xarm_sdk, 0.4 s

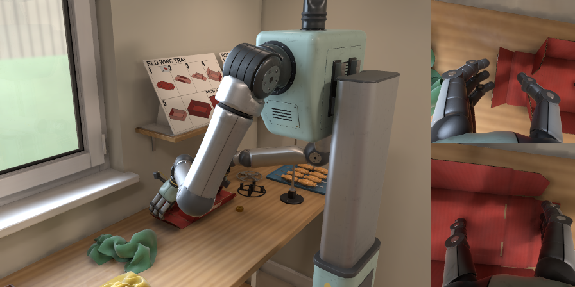R 586 -156 21, 51 6 -86, 24 -97 7, 126, tips 0 -78 144, 23 73 147, 0 74 146, -23 78 145. L 553 122 66, 45 8 -89, 14 -99 -2, 50, tips 0 35 145, 23 -33 147, 0 -33 146, -23 -22 145. Base. Camera -467 955 757, 64 -71 -31, -74 -67 0
right.set_servo_cartesian([585.6, -155.8, 20.8, 175.5, -30.5, 16.0])
right.set_gripper_position(850)
right.move_thumb(0.0, -78.3, 144.1)
right.move_index(23.0, 73.0, 147.1)
right.move_middle(0.0, 74.1, 146.3)
right.move_ring(-23.0, 77.7, 145.1)
left.set_servo_cartesian([552.9, 121.7, 65.8, -179.0, -27.5, 7.8])
left.set_gripper_position(336)
left.move_thumb(0.0, 34.7, 145.2)
left.move_index(23.0, -32.5, 146.7)
left.move_middle(0.0, -32.8, 146.5)
left.move_ring(-23.0, -21.9, 144.6)
base.move(0.0, 0.0, 0.0)

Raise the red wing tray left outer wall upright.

right.set_servo_cartesian([578.6, -156.0, -4.1, 173.5, -29.0, 17.5])
right.move_thumb(0.0, -75.2, 145.4)
right.move_index(23.0, 73.9, 147.2)
right.move_middle(0.0, 73.6, 146.8)
right.move_ring(-23.0, 72.4, 147.2)
left.set_servo_cartesian([556.3, 116.7, 27.7, -179.1, -24.2, 7.8])
left.set_gripper_position(332)
left.move_thumb(0.0, 34.2, 144.8)
left.move_index(23.0, -32.8, 146.8)
left.move_middle(0.0, -33.2, 146.2)
left.move_ring(-23.0, -32.3, 146.3)
